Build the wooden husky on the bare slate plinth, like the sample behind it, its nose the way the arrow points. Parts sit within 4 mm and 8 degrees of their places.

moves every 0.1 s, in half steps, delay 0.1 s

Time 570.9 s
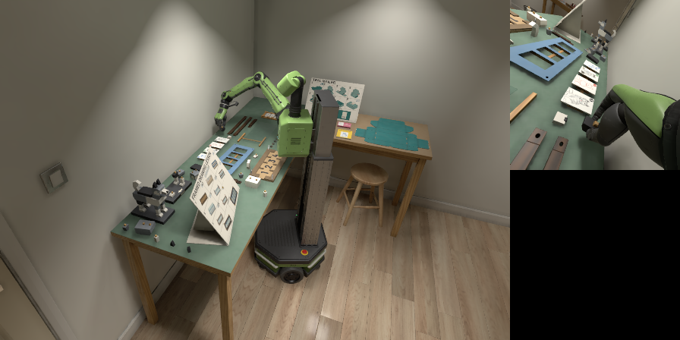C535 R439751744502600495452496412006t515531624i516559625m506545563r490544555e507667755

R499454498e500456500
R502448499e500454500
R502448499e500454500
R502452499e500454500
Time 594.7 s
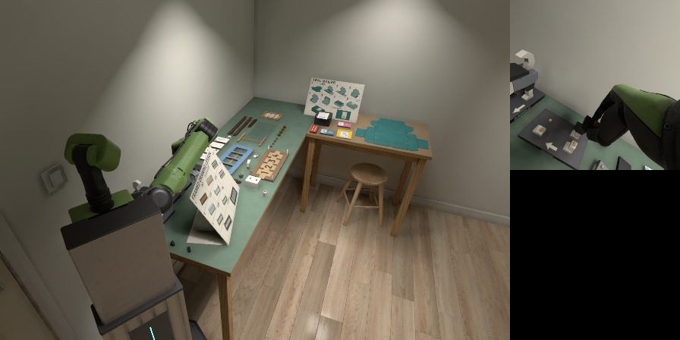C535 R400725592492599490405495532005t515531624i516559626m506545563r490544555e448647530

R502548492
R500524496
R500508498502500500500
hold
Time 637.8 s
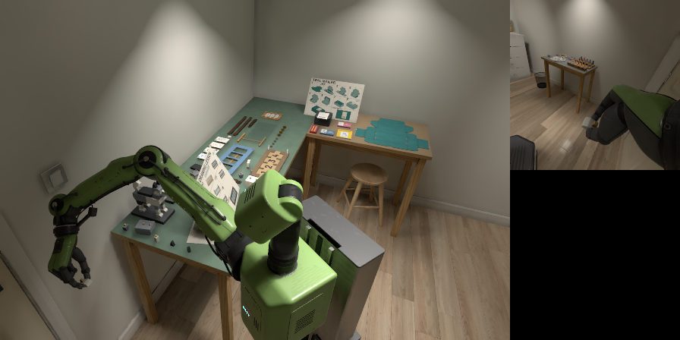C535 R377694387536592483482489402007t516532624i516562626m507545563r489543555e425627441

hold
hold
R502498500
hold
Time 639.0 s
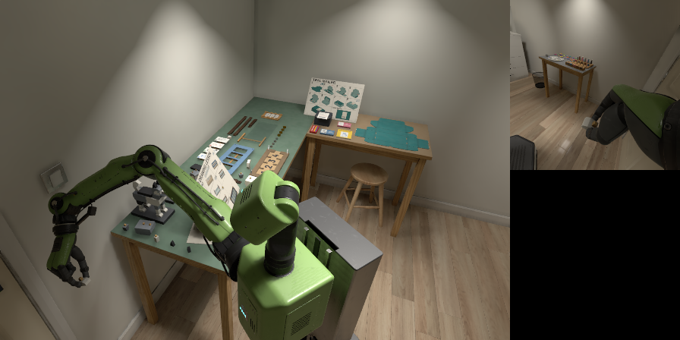C535 R377694387535592483481489402007t516532624i516562626m507545563r489543555e425627441

B513500480
B519500474
B524500467
R498500500 B528499459
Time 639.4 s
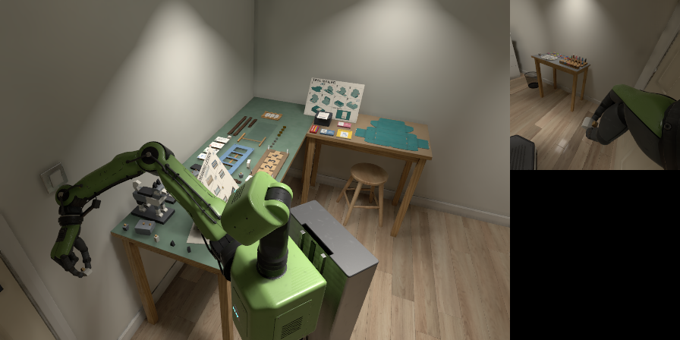C535 R373693399533592479471489405007t516532624i516562626m507545563r489543555e426627447

B533499452
B537499446
R498502501 B540499439
B542498432
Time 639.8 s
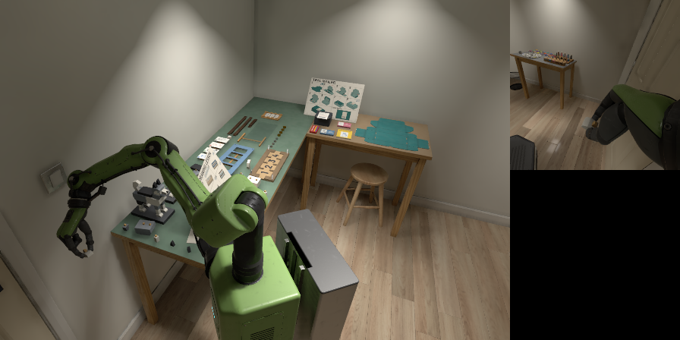C535 R367693415530592475457489410007t516532624i516562626m507545563r489543555e427627454

B545498427
B547498423
B548497420
R498500501 B547497418
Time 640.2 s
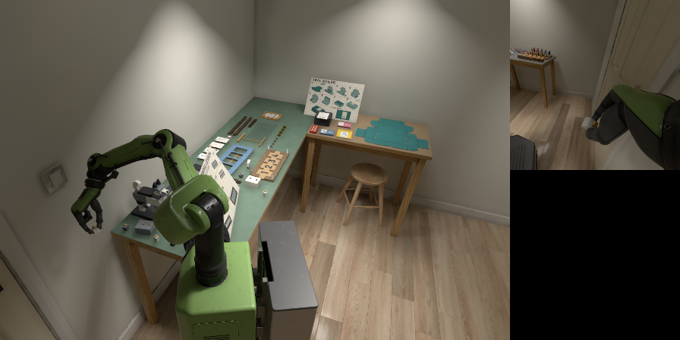C535 R363694441523592469438489422007t516532624i516562626m507545563r489543555e430627466

B547497419
B546497421
B545497423
B542497427
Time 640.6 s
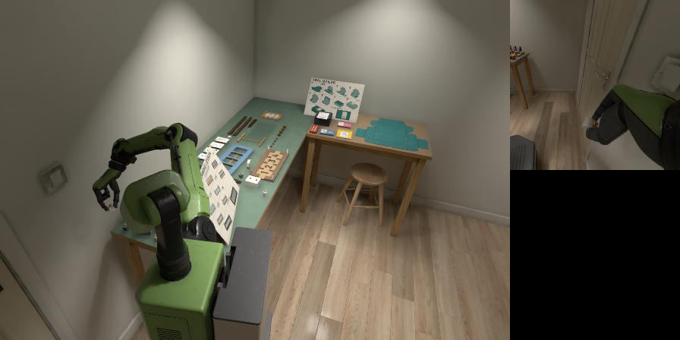C535 R367694470515592464421489440007t516532624i516562626m507545563r489543555e437627477

B539498433
B536498439
B532498446
R499500497t500511497 B527499453
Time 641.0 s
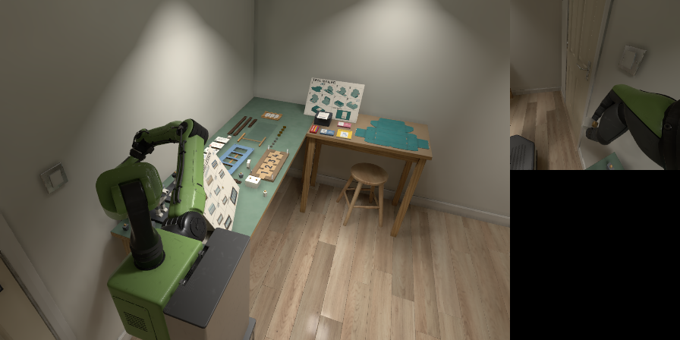C535 R375694492508592462411489456007t516532624i516562626m507545563r489543555e446627485

B522499463
B517499471
B511500479
B506500489
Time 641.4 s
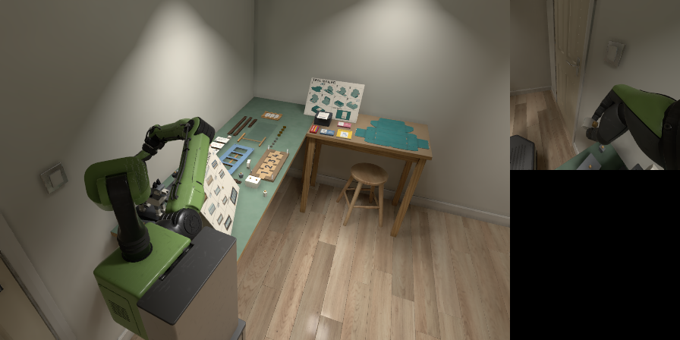C535 R380694502504592461407489466006t516532624i516562626m507545563r489543555e451627489

R500498496
hold
hold
hold
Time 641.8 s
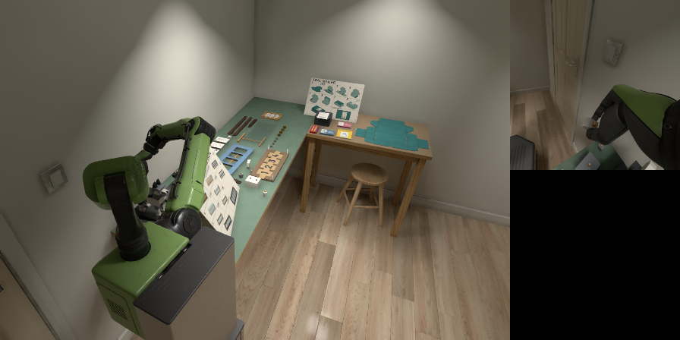C535 R381694503503592461406489467006t516532624i516562626m507545563r489543555e451627490

hold
hold
hold
hold
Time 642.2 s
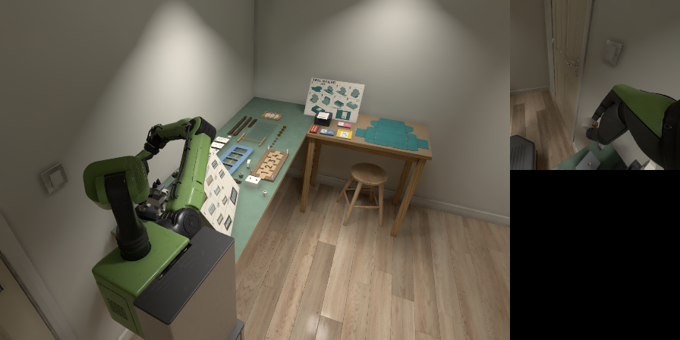C535 R381694503503592461406489467006t516532624i516562626m507545563r489543555e452627489

B503500496
B510500486
B521499471
R499502504 B532499457
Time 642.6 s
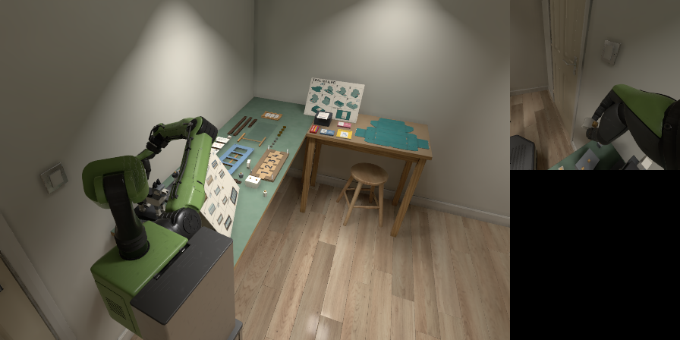C535 R383693506502592461405489470006t516532624i516562626m507545563r489543555e453627490

B540498447
B546498438
B550497430
R502500500 B552497427
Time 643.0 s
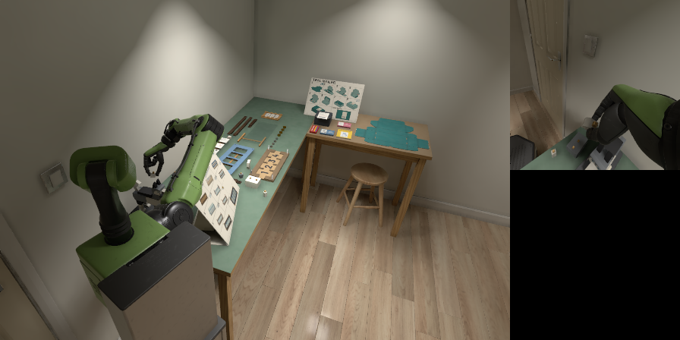C535 R392694524496592461402489486006t516532624i516562626m507545563r489543555e458627495

B552497427
B549497432
B544497437
B536498448
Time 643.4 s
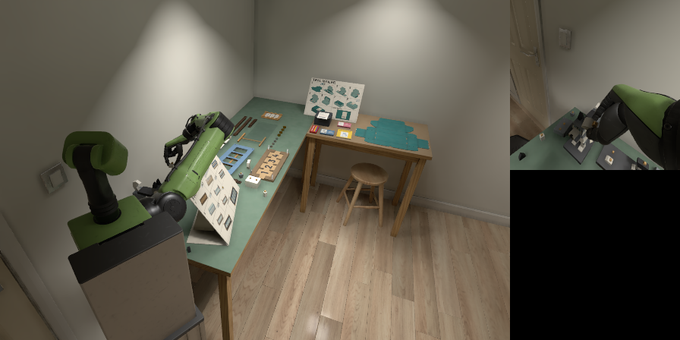C535 R409694543487592463401489507006t516532624i516562626m507545563r489543555e467627501

B527499462
B518499476
R498498496 B509500489
R498498496t502511497 B511500501
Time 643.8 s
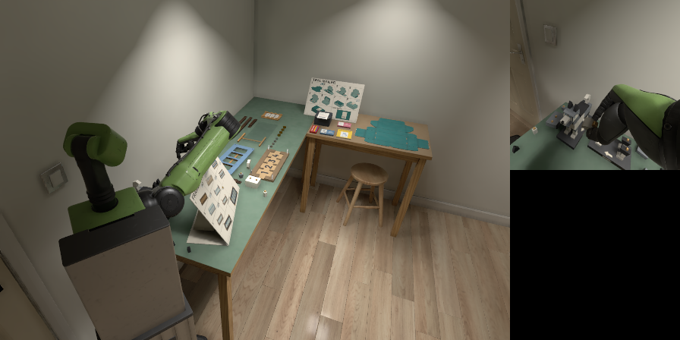C535 R418694551484592464402489517006t516532624i516562626m507545563r489543555e472627503

B523500511
R496500502 B538500518
B545501523
B542501522
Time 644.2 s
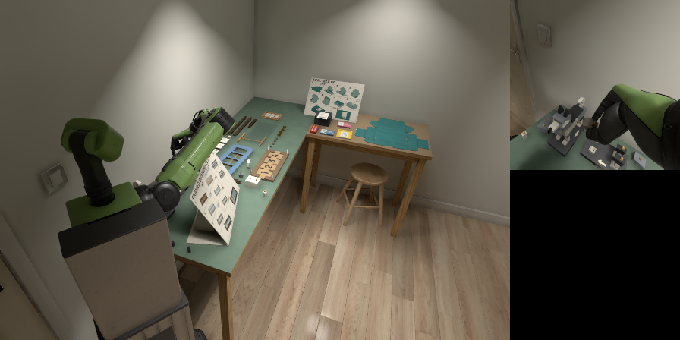C535 R407693559484592464402489514007t516532624i516562626m507545563r489543555e465627512

B530500516
B513500507
hold
hold
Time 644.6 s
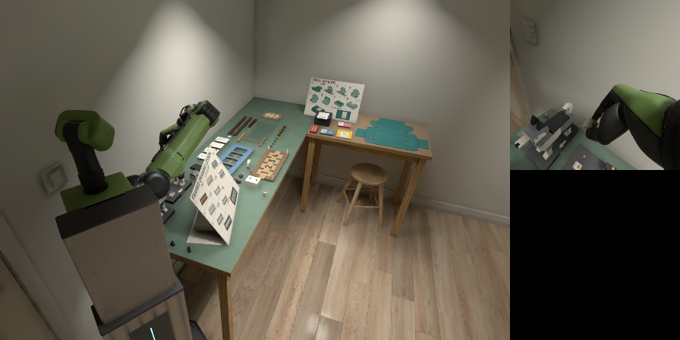C535 R394694568487592463401490510007t516532624i516562626m507545563r489543555e452627526

hold
hold
hold
hold
